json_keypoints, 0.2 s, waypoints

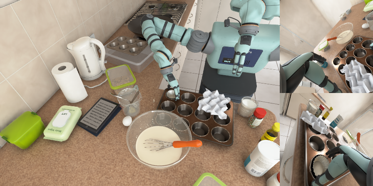R 408 -298 946, 0 0 -100, 74 67 0, 78, tips 13 -6 104, 18 85 105, 3 84 105. L 401 -59 1162, 0 0 -100, -100 0 0, 81, tips 13 11 103, 17 -89 104, 3 -90 105. Camera 1049 -188 1589, -65 -30 -70, -35 93 -9
{"right": {"points": [408.2, -297.9, 1065.6, 371.7, -331.2, 945.8, 444.5, -265.3, 945.5], "thumb": [12.8, -6.3, 104.4], "index": [18.0, 84.6, 105.4], "middle": [3.3, 84.4, 105.5]}, "left": {"points": [401.5, -59.1, 1281.6, 351.2, -59.1, 1161.6, 451.8, -59.2, 1161.6], "thumb": [12.7, 10.5, 103.2], "index": [17.4, -89.1, 104.2], "middle": [3.4, -89.5, 105.3]}}

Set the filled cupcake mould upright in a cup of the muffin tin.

{"right": {"points": [408.4, -298.5, 1066.9, 371.9, -331.8, 947.0, 444.6, -266.0, 946.7], "thumb": [12.9, -6.4, 104.3], "index": [17.9, 83.7, 105.4], "middle": [3.4, 84.6, 105.4]}, "left": {"points": [401.5, -59.1, 1281.6, 351.1, -59.1, 1161.6, 451.7, -59.2, 1161.6], "thumb": [12.7, 10.3, 103.3], "index": [17.8, -89.0, 104.3]}}
